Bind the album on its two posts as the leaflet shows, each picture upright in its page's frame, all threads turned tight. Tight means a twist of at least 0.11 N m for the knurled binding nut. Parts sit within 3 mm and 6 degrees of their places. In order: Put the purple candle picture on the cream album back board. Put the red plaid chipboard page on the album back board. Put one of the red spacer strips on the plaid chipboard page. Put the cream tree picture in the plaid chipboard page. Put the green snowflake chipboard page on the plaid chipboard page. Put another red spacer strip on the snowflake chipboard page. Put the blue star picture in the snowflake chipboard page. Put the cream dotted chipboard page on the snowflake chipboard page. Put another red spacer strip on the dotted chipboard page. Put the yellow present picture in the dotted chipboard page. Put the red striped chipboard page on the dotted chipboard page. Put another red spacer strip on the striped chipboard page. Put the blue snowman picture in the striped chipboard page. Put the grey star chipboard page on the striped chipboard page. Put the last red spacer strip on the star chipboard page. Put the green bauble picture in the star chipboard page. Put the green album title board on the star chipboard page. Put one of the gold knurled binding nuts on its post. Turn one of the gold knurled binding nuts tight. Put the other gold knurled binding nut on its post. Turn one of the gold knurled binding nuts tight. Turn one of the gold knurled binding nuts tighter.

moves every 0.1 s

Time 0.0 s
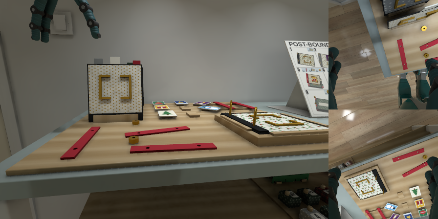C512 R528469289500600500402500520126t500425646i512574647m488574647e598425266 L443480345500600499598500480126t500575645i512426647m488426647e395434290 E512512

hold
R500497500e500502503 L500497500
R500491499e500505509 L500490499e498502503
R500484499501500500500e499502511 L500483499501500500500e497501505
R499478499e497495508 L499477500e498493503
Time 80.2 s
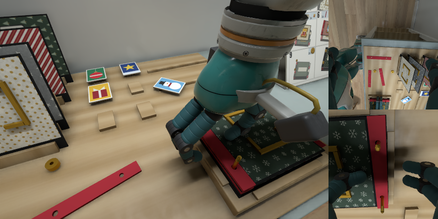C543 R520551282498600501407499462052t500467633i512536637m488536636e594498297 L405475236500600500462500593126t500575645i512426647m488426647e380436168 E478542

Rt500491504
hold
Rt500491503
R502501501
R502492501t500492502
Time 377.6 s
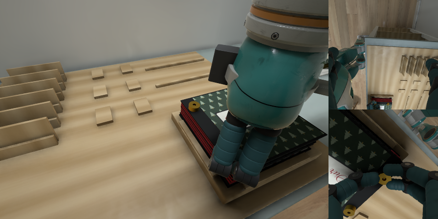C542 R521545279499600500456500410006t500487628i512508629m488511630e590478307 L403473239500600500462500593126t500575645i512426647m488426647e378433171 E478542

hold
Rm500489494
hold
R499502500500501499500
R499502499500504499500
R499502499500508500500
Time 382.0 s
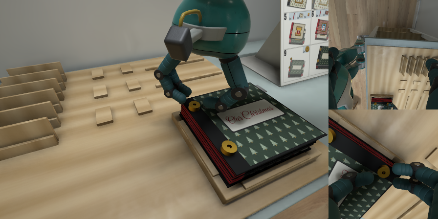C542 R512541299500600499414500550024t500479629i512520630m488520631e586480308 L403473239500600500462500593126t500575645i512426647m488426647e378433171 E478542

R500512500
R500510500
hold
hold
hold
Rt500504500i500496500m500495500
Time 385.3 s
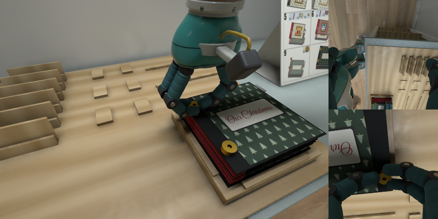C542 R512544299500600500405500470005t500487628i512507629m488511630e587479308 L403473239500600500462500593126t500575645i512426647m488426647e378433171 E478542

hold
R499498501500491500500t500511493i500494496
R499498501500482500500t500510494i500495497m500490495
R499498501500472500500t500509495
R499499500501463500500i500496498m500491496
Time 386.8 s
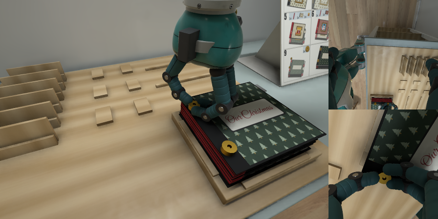C542 R513545300500600500581500442006t500486629i512508630m488511631e586472311 L405473238500600500461500592126t500575645i512426647m488426647e381434170 E478542

R499499499500449500500
R500499499500453500500
R500500499500470500500
hold
hold
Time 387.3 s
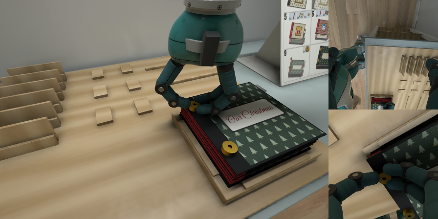C542 R513545300500600500600500493006t500486629i512508630m488511631e586470311 L405473238500600500461500592126t500575645i512426647m488426647e381434170 E478542

R500499500500500500500
hold
R500499500500501500500t500509494m500490494
R501499500500508500500t500511493i500494496m500489493
R501500499500516500500e501498500
R501500499501526500500
R501499499500535500500m500489494
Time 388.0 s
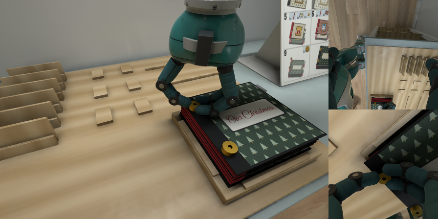C542 R514545300500600500595500470006t500486629i512507629m488511630e586470311 L405473238500600500461500592126t500575645i512426647m488426647e381434170 E478542

R501499499500545501500
R501500500500553500500
R501500500500556500500
R501500499500554500500
R500499499500543500500
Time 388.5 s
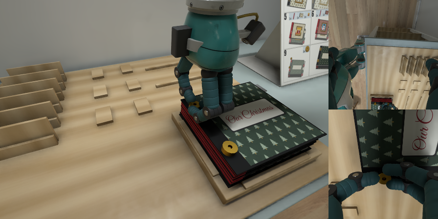C542 R514545300500600500532500405006t500486629i512507629m488511630e587473310 L405473238500600500461500592126t500575645i512426647m488426647e381434170 E478542

R500499499500533500500e500501500
R500500500500528501500
R500500500500527500500
R500499500500527500500
R500499499500527500500
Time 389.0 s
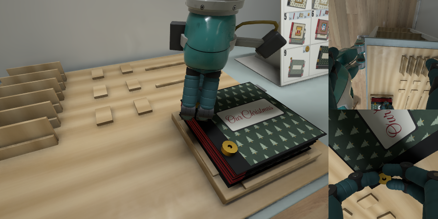C542 R514545300500600500476500403006t500487629i512507629m488511630e588475310 L405473238500600500461500592126t500575645i512426647m488426647e381434170 E478542

R500499500500527500500
R500499500500526500500
R499499500500527500500
R499499499500527500500
R500499499500527500500
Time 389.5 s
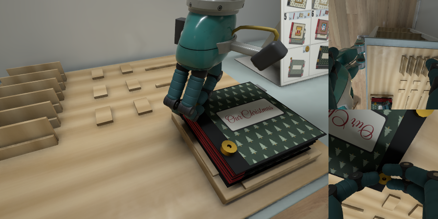C542 R514545300500600500432500426006t500487629i512507629m488511630e588477309 L405473238500600500461500592126t500575645i512426647m488426647e381434170 E478542

R500499500500527500500
R500499500500527500500e500500500
R499500500500527500500
R499499500500527500500
R500499499500527500500
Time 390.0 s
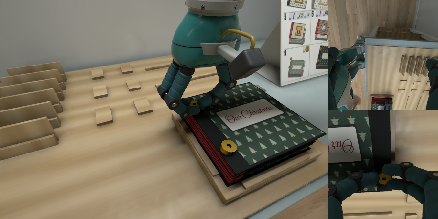C542 R514545300500600500405500469006t500487629i512507629m488511630e588479309 L405473238500600500461500592126t500575645i512426647m488426647e381434170 E478542

R500499499500526500500
R499499500500525500500
R500499500500520500500
R500499500500513500500
R500500500500510500500
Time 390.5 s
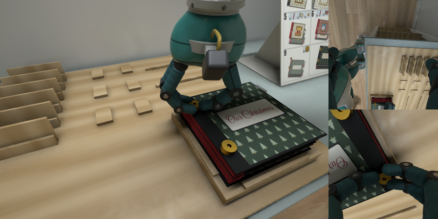C542 R514545300500600500400500507006t500487629i512507629m488512630e588481309 L405473238500600500461500592126t500575645i512426647m488426647e381434170 E478542

R499500500500509500500
R500499500500509500500i500496498
R500499500500509500500
R500499500500509500500
R500499500500509500500
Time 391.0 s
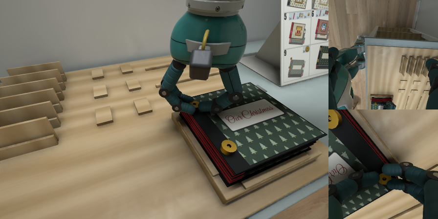C542 R514545300500600500403500524006t500487629i512507629m488512630e588482309 L405473238500600500461500592126t500575645i512426647m488426647e381434170 E478542

R500499500500509500500
R500499500500509500500
R500499500499509500500
R500499500499509500500m500487492
R500499500500509500500
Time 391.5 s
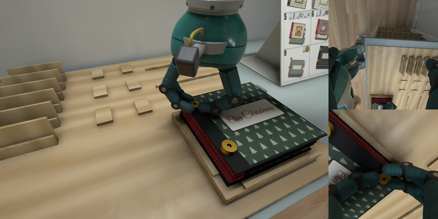C542 R514545300500600500408500540006t500487629i512507630m488512631e588483308 L405473238500600500461500592126t500575645i512426647m488426647e381434170 E478542

R500499500500510500500
R500500500500510500500
R500500500500509500500
R500499500500509500500
R500499500500510500500e500497501
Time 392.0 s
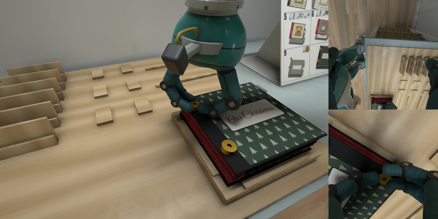C542 R514545300500600500416500555006t500487629i512507630m488512630e588484308 L405473238500600500461500592126t500575645i512426647m488426647e381434170 E478542

R500499500500517500500
R500499500500522500500
R500500500500519500500
R500500500500513500500
R500499500500510500500
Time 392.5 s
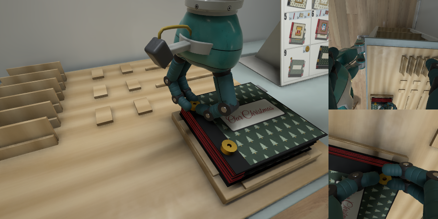C542 R514545300500600500436500577006t500487629i512506629m488512630e588484308 L405473238500600500461500592126t500575645i512426647m488426647e381434170 E478542

R500500500500498500500
hold
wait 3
Rt500508496i500497499m500490495
Rt500502499i500499500m500497499
Rt500499500i500501500m500501500
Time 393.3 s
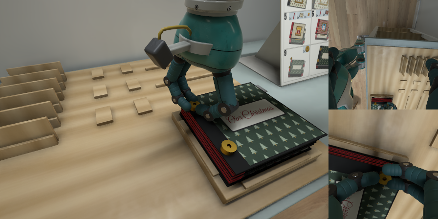C542 R514545300500600500435500576007t500486629i512507630m488512631e588484308 L405473238500600500461500592126t500575645i512426647m488426647e381434170 E478542

Rt500498500i500502500m500502500
Rt500497499i500504499m500503499
Rt500496499i500505499m500504499
Rt500496500i500509500m500504500
Rt500499501i500509501m500502500
